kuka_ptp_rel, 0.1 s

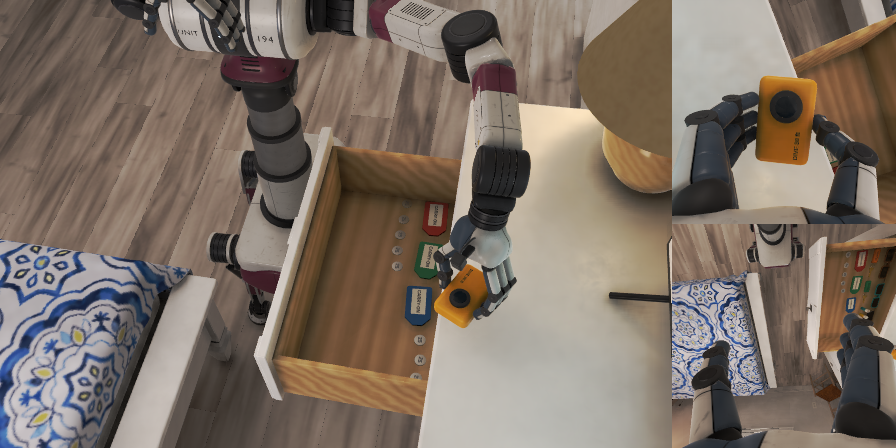R joints 160 -11 49 48 -8 -110 -43, 386 56 588, 0 0 -100, 0 100 0, 126, tips 0 -75 145, 23 74 147, 0 74 147, -23 74 147. L joints 120 55 60 51 115 76 -125, 642 549 309, 37 -11 -92, -44 -90 -7, 58, tips 0 39 145, 23 -36 147, 0 -36 147, -23 -36 146. Torso joints 342. Camera 1227 548 1355, -54 -19 -82, -21 97 -8

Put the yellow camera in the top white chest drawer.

R: PTP_REL {A1 -0.05, A2 -0.04, A3 -0.01, A4 -0.09, A5 -0.01, A6 -0.03, A7 -0.01}
L: PTP_REL {A1 0.74, A2 -0.25, A3 -0.10, A4 3.76, A5 -0.57, A6 -0.68, A7 3.28}
L: GRIP(43.1)
